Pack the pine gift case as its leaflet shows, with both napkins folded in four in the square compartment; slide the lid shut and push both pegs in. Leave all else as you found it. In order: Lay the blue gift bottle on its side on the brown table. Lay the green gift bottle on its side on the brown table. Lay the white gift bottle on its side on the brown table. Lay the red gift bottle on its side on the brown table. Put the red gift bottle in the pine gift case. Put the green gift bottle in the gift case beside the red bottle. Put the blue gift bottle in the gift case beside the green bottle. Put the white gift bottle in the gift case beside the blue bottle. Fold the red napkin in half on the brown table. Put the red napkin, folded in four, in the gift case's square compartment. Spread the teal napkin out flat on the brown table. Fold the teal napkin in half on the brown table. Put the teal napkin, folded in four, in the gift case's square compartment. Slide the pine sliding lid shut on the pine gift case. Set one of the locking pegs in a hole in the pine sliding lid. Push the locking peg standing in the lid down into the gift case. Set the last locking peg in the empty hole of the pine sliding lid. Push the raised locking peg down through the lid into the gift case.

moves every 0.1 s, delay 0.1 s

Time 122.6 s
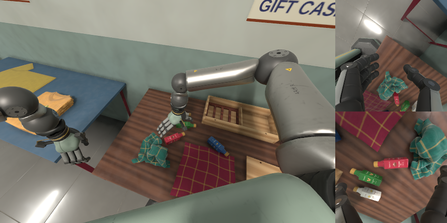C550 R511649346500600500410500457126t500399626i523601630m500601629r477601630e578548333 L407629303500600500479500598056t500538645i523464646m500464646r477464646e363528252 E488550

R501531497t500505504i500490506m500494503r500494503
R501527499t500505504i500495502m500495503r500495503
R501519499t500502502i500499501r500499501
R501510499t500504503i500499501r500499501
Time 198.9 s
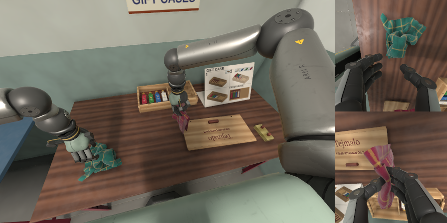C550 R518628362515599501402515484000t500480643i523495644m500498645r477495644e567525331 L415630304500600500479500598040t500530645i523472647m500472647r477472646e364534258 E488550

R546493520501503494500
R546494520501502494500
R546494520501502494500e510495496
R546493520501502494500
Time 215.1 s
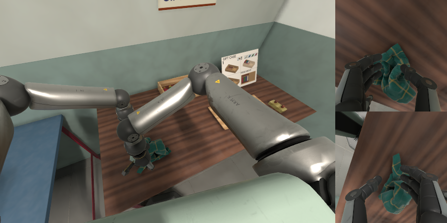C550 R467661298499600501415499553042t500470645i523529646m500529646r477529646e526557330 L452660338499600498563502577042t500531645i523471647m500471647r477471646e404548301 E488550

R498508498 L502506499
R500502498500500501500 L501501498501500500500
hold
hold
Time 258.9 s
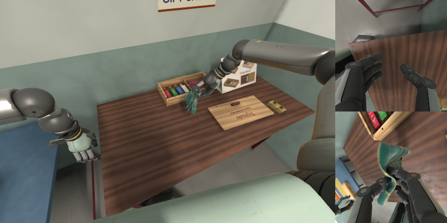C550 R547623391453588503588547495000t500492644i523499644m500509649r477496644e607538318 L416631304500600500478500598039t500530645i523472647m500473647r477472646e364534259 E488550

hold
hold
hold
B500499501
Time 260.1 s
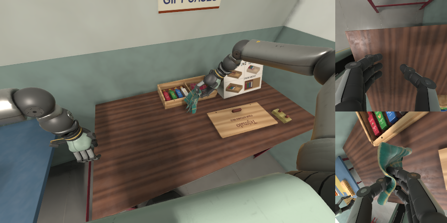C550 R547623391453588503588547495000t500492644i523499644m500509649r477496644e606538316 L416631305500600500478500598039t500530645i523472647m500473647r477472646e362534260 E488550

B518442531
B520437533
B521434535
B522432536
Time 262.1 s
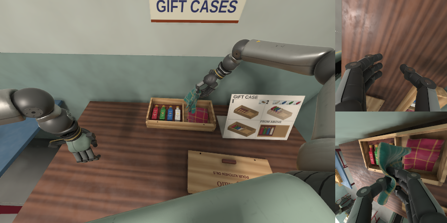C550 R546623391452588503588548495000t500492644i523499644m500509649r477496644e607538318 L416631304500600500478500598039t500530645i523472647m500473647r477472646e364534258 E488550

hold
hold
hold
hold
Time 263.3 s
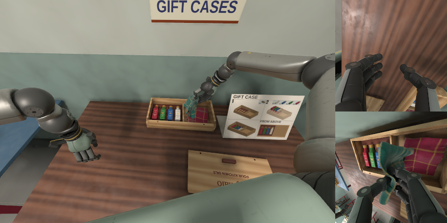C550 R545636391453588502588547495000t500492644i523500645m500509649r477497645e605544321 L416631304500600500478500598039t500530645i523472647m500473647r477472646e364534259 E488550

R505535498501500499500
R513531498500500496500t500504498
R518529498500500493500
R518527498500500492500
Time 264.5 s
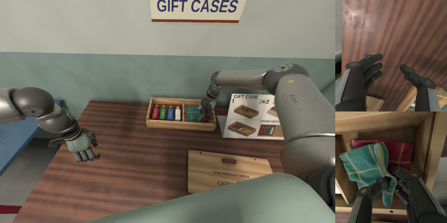C550 R563670390494600500600506495000t500492644i523501645m500509649r477498646e590555329 L416631304500600500478500598039t500530645i523472647m500473647r477472646e364533259 E488550

hold
hold
R500500499t500502499i500502501m500493497r500502500
Rt500495500i500510501m500501498r500511501
R500500499t500487501i500516501m500511498r500515500
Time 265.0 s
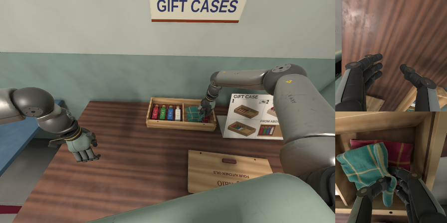C550 R563670390494600500600506495000t500491644i523502646m500509649r477499646e589556329 L416631304500600500478500598039t500530645i523472647m500473647r477472646e364533259 E488550

Rt500485500i500516500m500514498r500519500
Rt500488500i500514500r500517500
R500498498t500493500r500511501
R500491498i500505501
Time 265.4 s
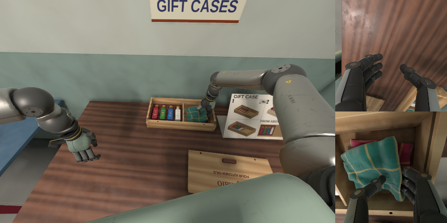C550 R563670390494600500600506495026t500478645i523519646m500521646r477519646e589556329 L416631304500600500478500598039t500530645i523472647m500473647r477472646e364533259 E488550

R500482499
R500472499r500501500
R500466498500501499500t500498500i500502500m500502500r500502500
R501463497500507499500t500495500i500505500m500505500r500505500
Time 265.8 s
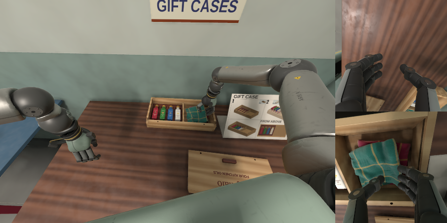C550 R563662390494600501600506495029t500476645i523523647m500523646r477523647e591552328 L416631304500600500478500598039t500530645i523472647m500473647r477472646e364533259 E488550

R501462496499514500500t500492500i500508500m500508500r500508500
R501469494498522501500t500493500r500507500
R503475493498528500500
R503478492498530500500
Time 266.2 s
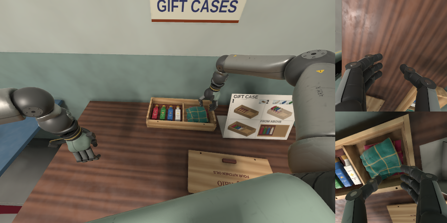C550 R564647389495600500595505469043t500469645i523530647m500530646r477530647e597544326 L416631304500600500478500598039t500530645i523472647m500473647r477472646e364533259 E488550

R502477492499531500500
R503478492498531500500
R503478492498531500500
R502478492498531500500
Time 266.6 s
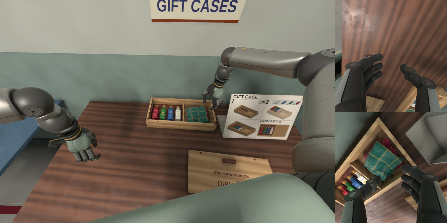C550 R565639386495600501575504434046t500467645i523531647m500531646r477531647e602542323 L416631304500600500478500598039t500530645i523472647m500473647r477472646e364533259 E488550

R502478492498531500500e504489496
R502478491498531500500e503487496
R502478491498531500500e502485496
R503480491498531500500e501487497
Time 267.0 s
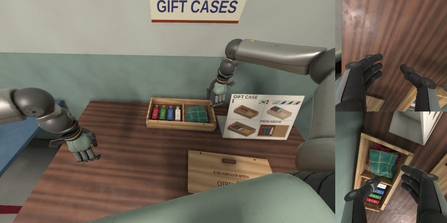C550 R566629383496600501532502405046t500467645i523531647m500531646r477531647e605538320 L416631304500600500478500598039t500530645i523472647m500473647r477472646e364533259 E488550

R503481492498531500500e500486497
R502484492498531500500e501491497
R502485491498532500500e501491497
R502487491498532500500e501492497
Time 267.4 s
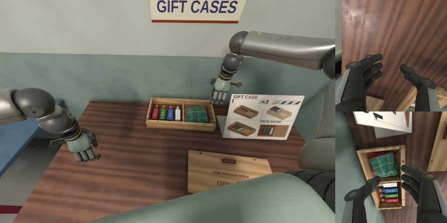C550 R567622380496600501485500401046t500467645i523531647m500531646r477531647e607533317 L416631304500600500478500598039t500530645i523472647m500473647r477472646e364534259 E488550

R503489492499531500500e502495497
R503492491499531500500e501493497
R502494491499531500500e501493497
R502496492498532500500e501497498
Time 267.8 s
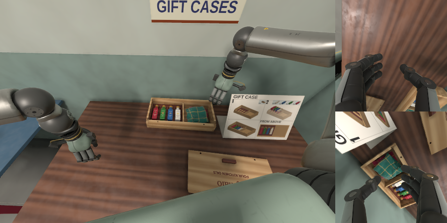C550 R569618377497600501442499418046t500467645i523531647m500531646r477531647e610530314 L416631304500600500478500598039t500530645i523472647m500473647r477472646e364534259 E488550

R503499492498532500500
R502501492499531500500
R502503492499531500500e503501498
R503505492499531500500e502499498
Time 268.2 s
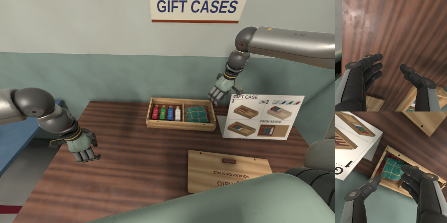C550 R570618373498600501411498454046t500467645i523531647m500531646r477531647e612530313 L416631304500600500478500598039t500530645i523472647m500473647r477472646e364534259 E488550

R502506491499531500500e503502498
R502509491499531500500e503505499
R502510492499531500500
R503511492499531500500
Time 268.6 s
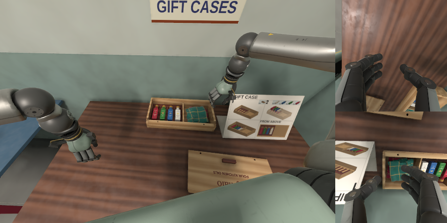C550 R571622371498600501400498499046t500467645i523531647m500531646r477531647e614531311 L416631305500600500478500598039t500530645i523472647m500473647r477472646e364534260 E488550

R503511492499532500500
R502511491499531500500
R502510492500531500500
R502510492500531500500
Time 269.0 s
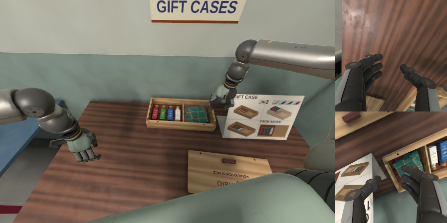C550 R572626368499600500408499539046t500467645i523531647m500531646r477531647e616535310 L416631304500600500478500598039t500530645i523472647m500473647r477472646e364534259 E488550

R503510492499532500500e501505500
R503511491499532500500e502504499
R502511492499531500500
R501509493499525500500
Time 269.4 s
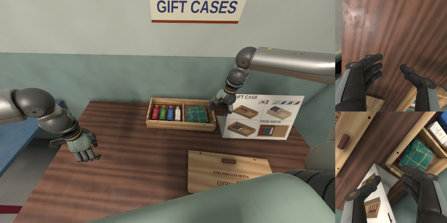C550 R573632364500600500440500580046t500467645i523531647m500531646r477531647e618538309 L416631305500600500478500598039t500530645i523472647m500473647r477472646e364534260 E488550

R501506495500518500500
R501502497500510500500
hold
hold
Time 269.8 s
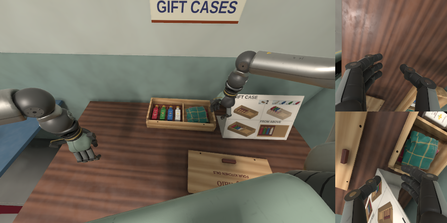C550 R574634363500600500460500592046t500467645i523531647m500531646r477531647e619540308 L416631305500600500478500598039t500530645i523472647m500473647r477472646e364534260 E488550

B500501499
B500505492
B500514480
R499499498 B500524465
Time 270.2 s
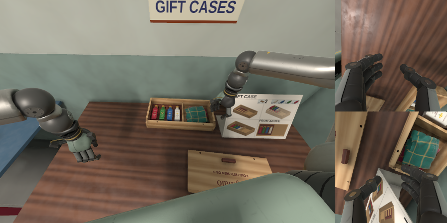C550 R573635363500600500460500592046t500467645i523531647m500531646r477531647e618540309 L416631304500600500478500598039t500530645i523472647m500473647r477472646e364534258 E488550

B500532452
B500539442
B501545434
B501548429
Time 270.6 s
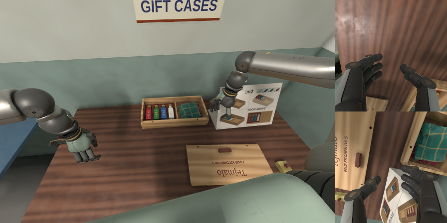C550 R573634363500600500460500592046t500467645i523531647m500531646r477531647e619540312 L416631304500600500478500598039t500530645i523472647m500473647r477472646e365534257 E488550

B502549427
B502548428
B502543434
B501539440
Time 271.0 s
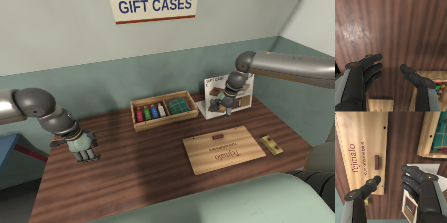C550 R574634363500600500460500592046t500467645i523531647m500531646r477531647e619540313 L416632305500600500478500598039t500530645i523472647m500473647r477472646e366534257 E488550

B500532451
B500523464
B500514478
hold
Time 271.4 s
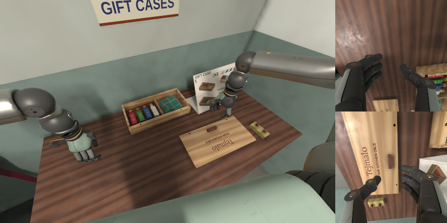C550 R574634363500600500460500592046t500467645i523531647m500531646r477531647e620540309 L416632305501600500478500598039t500530645i523472647m500473647r477472646e365534260 E488550

hold
hold
hold
hold
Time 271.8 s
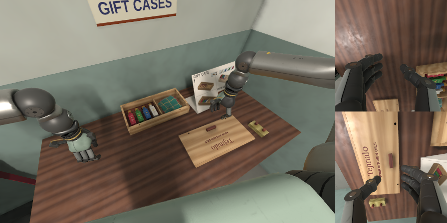C550 R574635363500600500460500592046t500467645i523531647m500531646r477531647e619540308 L416631304500600500478500598039t500530645i523472647m500473647r477472646e364534259 E488550

hold
hold
hold
hold
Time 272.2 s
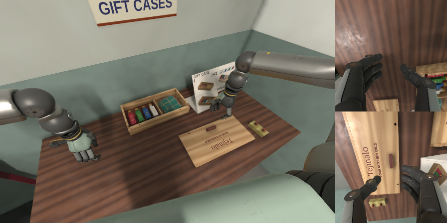C550 R574634363500600500460500592046t500467645i523531647m500531646r477531647e619540309 L416631305500600500478500598039t500530645i523472647m500473647r477472646e364534260 E488550

R500510499
R499521499
R498533499
R498540499
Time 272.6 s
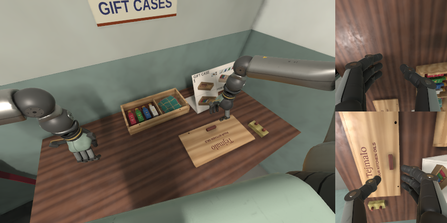C550 R573641363500600500460500592046t500467645i523531647m500531646r477531647e618542310 L416631305500600500478500598039t500530645i523472647m500473647r477472646e364534260 E488550

R499540499
R499535499e491512509
R500528499
R500519499
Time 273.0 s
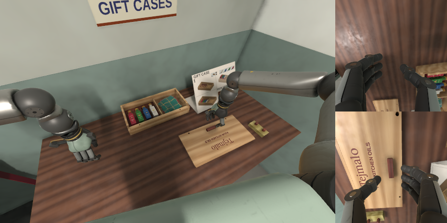C550 R573658363500600499460501591046t500467645i523531647m500531646r477531647e615548313 L416632304500600500478500598039t500530645i523472647m500473647r477472646e364534259 E488550

R500510498
hold
hold
hold
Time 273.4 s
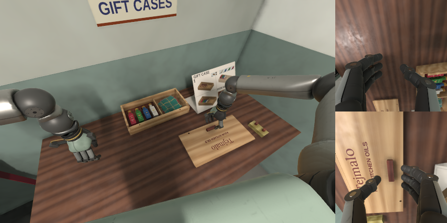C550 R573662363500600500459500591046t500467645i523531647m500531646r477531647e614551314 L416632304500600500478500598039t500530645i523472647m500473647r477472646e364534260 E488550

hold
R502506499
R504514500
R505521500
R504524499t500502500i500498500m500498500r500498500
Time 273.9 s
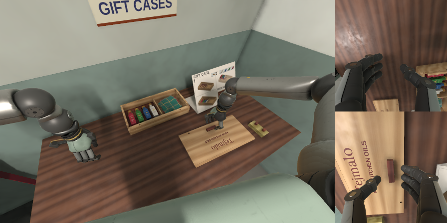C550 R574665363500600500460500591046t500467645i523531647m500531646r477531647e614552314 L416632305500600500478500598039t500530645i523472647m500473647r477472646e364534260 E488550

R502521499t500505500i500494500m500495500r500495500
R500514499r500495500
R500506499t500505500i500494500m500495500r500495500
Rt500505500i500494500m500495500r500495500
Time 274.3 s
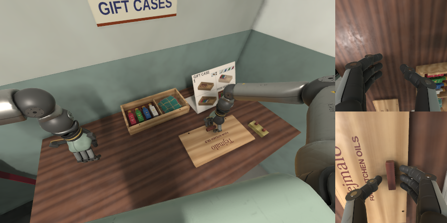C550 R575673363500600500459500591041t500470645i523528647m500528646r477528647e612556315 L416632304500600500478500598039t500530645i523472647m500473647r477472646e364534259 E488550

Rt500505500i500494500m500495500r500495500
Rt500505500i500494500m500495500r500495500
Rt500505500i500494500m500495500r500495500
Rt500505500i500494500m500495500r500495500
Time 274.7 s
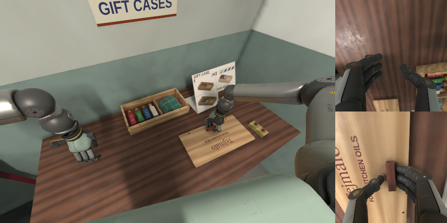C550 R575674363500600500459500591028t500476645i523520647m500522646r477522647e612557316 L416632304500600500478500598039t500530645i523472647m500473647r477472646e364534260 E488550

Rt500505500i500494500m500495500r500495500
Rt500505500i500497500m500495500r500495500
Rt500505500i500500499m500495500r500495500
Rt500499500m500495500r500495500
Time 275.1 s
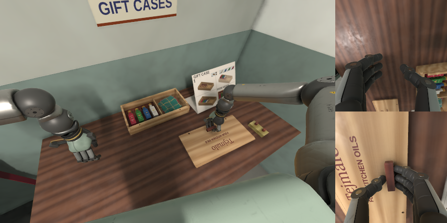C550 R575674363500600500459500591019t500480645i523515647m500517646r477517647e612557315 L416632304500600500478500598039t500530645i523472647m500473647r477472646e364534260 E488550

R500500499t500505498i500496499m500498499r500497499
Rt500516493i500490497m500493497r500492497
Rt500526487i500485495m500489495r500488494
Rt500528485i500485494m500487494r500486494
R500495499t500527486m500487495
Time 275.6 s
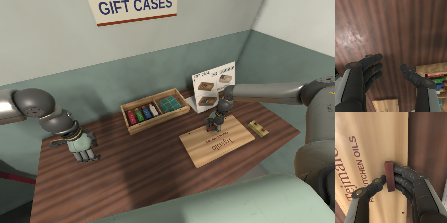C550 R575675363500600500459500591013t500482645i523513646m500513646r477514646e612557316 L416632305500600500478500598039t500530645i523472647m500473647r477472646e364534260 E488550

R500488499498500499500
R499480499496500498500e493489506
R499473500495499498500e492485506
R499468500495499497500
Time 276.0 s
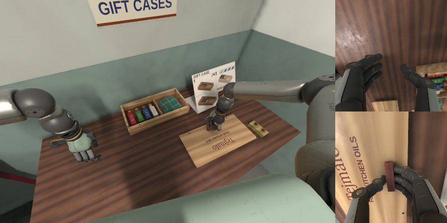C550 R575671363501600497459503591013t500483644i523513646m500513646r477513646e611555316 L416632304500600500478500598039t500530645i523472647m500473647r477472646e364534259 E488550

R500468499494500497500
R499471499494500498500
R500477499495500498500
R500484500
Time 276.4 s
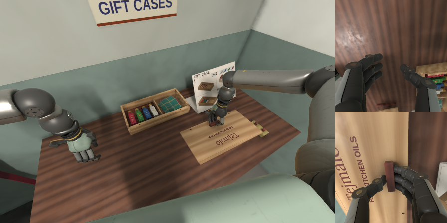C550 R575658363504599490459511591013t500483644i523513646m500513646r477513646e610549318 L416632304500600500478500598039t500530645i523472647m500473647r477472646e364534260 E488550

hold
R500498498499500499500
hold
hold
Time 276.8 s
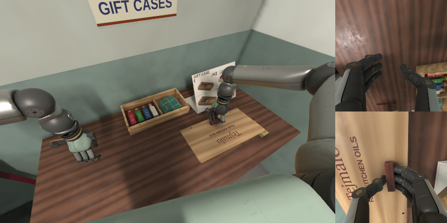C550 R575654363506599487460514590013t500483644i523513646m500513646r477513646e609547318 L416632304500600500478500598039t500530645i523472647m500473647r477472646e364534259 E488550

R497497496499495500500
R493495492499490501500
R489493488500485502500
R488492485500482502500e501492499
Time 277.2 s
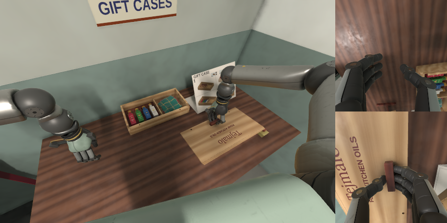C550 R574653362506599487453514587013t500483644i523513646m500513646r477513646e609547318 L416632304500600500478500598039t500530645i523472647m500473647r477472646e364534259 E488550

R487492485500481502500
R487492485500480502500
R487493484499480501500
R487492485499481501500
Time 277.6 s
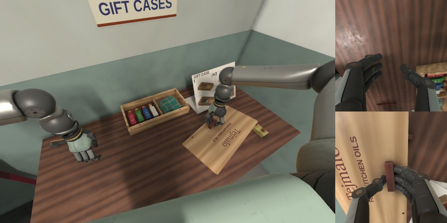C550 R569651357506599489433512573013t500483644i523513646m500513646r477513646e610544317 L416632304500600500478500598039t500530645i523472647m500473647r477472646e364534260 E488550

R487492485499481502500
R487492485500480502500i500484494
R487492485500480502500
R487492485500481502500e497492501
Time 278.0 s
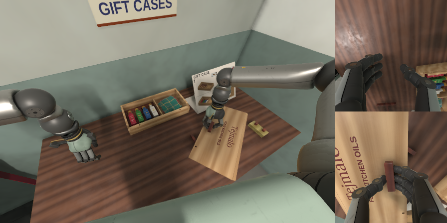C550 R563648351507599490414511550013t500483644i523513646m500513646r477513646e611543317 L416632304500600500478500598039t500530645i523472647m500473647r477472646e364534260 E488550

R487492485499481502500
R487493486499480501500
R487493486500480501500
R487494487500481501500
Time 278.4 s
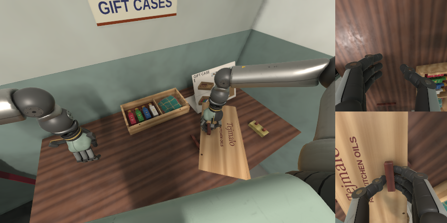C550 R557644344506599492402508519013t500483644i523513646m500513646r477513646e610539317 L416631304500600500478500598039t500530645i523472647m500473647r477472646e364534259 E488550

R486495488500480502500
R486496489500480502500
R487496489500480501500
R487496490500481501500e489494507
